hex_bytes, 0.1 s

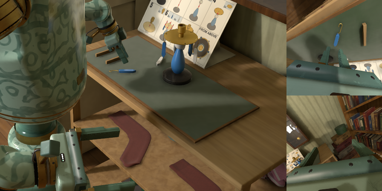R -18 572 635, 95 7 29, 27 25 -93, 110. L -33 851 1505, 44 90 3, -3 -3 100, 27. Base. Camera 1656, 2 56 83, 100 -4 0

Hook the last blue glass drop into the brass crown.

80080080080080080000080A80A8088107F97E5C16800800800
